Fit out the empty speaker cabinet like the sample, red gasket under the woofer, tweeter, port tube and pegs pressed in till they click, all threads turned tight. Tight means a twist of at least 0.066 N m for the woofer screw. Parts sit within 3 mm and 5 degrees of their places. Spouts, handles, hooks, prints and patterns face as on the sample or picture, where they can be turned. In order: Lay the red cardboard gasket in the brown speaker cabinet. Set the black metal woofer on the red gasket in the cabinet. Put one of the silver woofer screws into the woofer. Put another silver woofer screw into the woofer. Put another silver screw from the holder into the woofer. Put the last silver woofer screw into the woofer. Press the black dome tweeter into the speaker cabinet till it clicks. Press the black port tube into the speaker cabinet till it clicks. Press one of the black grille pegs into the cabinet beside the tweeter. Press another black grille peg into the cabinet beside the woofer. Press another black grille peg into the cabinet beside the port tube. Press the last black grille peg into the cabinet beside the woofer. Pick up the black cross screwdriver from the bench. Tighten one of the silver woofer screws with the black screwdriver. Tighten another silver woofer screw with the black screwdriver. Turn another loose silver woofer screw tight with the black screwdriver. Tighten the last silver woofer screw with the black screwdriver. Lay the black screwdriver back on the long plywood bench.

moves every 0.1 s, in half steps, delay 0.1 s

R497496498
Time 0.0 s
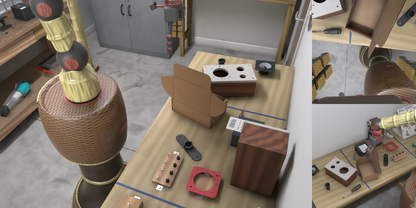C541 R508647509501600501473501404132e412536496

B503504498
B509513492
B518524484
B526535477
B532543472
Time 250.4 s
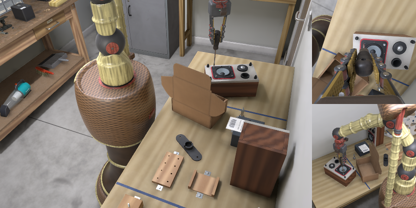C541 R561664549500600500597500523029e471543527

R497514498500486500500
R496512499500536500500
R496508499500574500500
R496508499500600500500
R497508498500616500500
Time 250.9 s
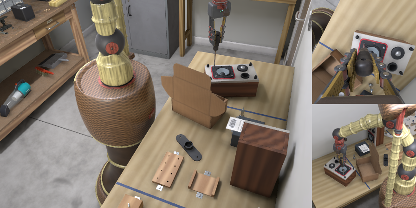C541 R561665549500600500600500504029e472543527

R494508498500622500500
R494508498500624500500
R494508498501624498500
R494508498500624500500
R494508498500624500500
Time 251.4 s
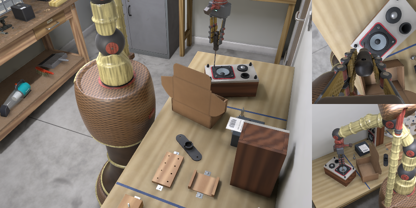C541 R561665549500600500548500412029e472543527

R494508498500624500500
R492508497500624500500
R492508497500624500500
R494506498500624500500
R493506500500624500500
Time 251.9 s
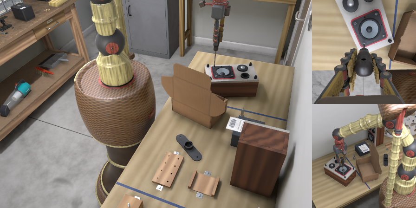C541 R561665548500600500442500419029e472543527

R493506500500622500500
R494506498500622500500
R496506499500624500500
R496508499500624500500
R496508499500624500500
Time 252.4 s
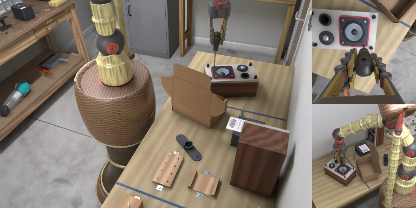C541 R561665549500600500401500517029e473543527

R494508498500622500500
R494508498500612500500
R494508498500594500500
R496506499500556500500
R496506499500522500500
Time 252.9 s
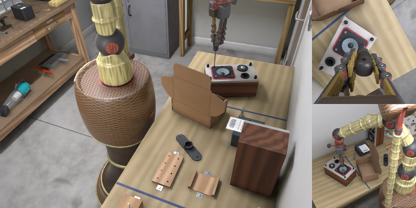C541 R561665549500600500457500590029e473543527

hold
hold
R494498498
R494490498500494500500
R494488498500464500500
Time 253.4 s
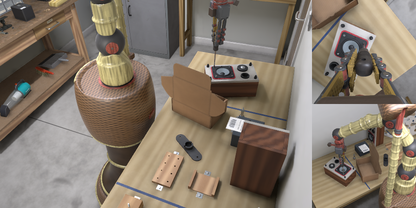C541 R561665549500600500459500591029e472543527

R496490499500428500500
R496494499502400501500
R496496499502386501500
R497496498502380501500
R497496498502380501500
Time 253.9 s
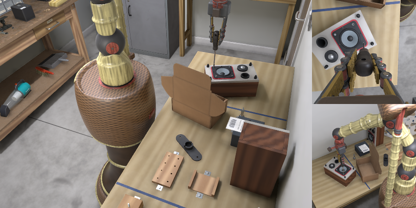C541 R560664549500600500403500525029e472543527

R497496498500380500500
R496496499500378500500
R496496499502378501500
R497496498502378501500
R498496496502378501500
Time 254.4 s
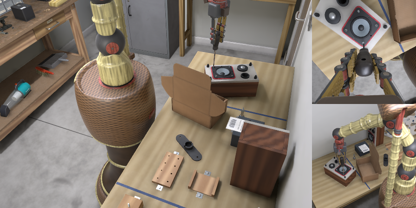C541 R560664549500600500435500424029e471543527

R497496498500380500500
R498496499500380500500
R497496501500378500500
R498496499502378501500
R497498498502378501500
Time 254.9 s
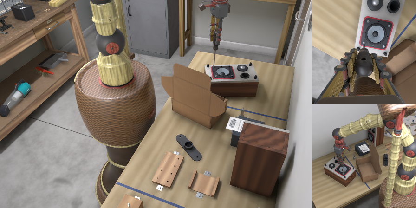C541 R560664548500600500540500408029e471543527

R497498498500380500500
R498496499500380500500
R498494499500378500500
R498496499502380501500
R497496501502390501500
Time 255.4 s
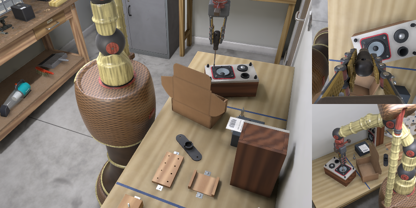C541 R560664548500600500600500496029e472543527

R497498501500408500500
R496506499500446500500
R496512499500486500500
R497510498500534500500
R497506498500574500500
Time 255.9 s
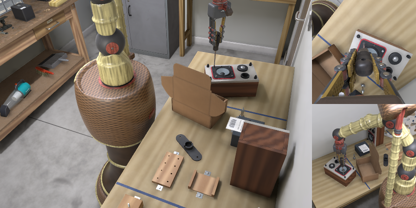C541 R561665549500600500596500529029e472543527

R495508497500602500500
R495508497498618499500
R494508498498624499500
R494508498498624499500
R495508497500624500500
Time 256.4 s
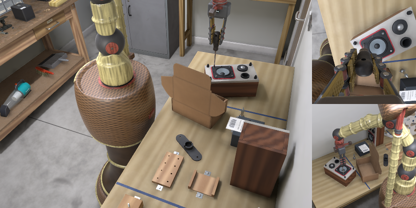C541 R561665549501600500574499433029e472543527

R495508497500624500500
R494508498500624500500
R494508498498622499500
R491508499498622499500
R492508497500624500500
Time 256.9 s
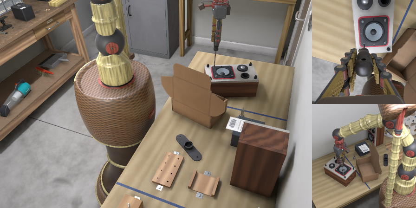C541 R561665549500600500472500404029e472543527

R494508498500624500500
R494508498500624500500
R494508498500624500500
R494508498500624500500
R496508499500624500500
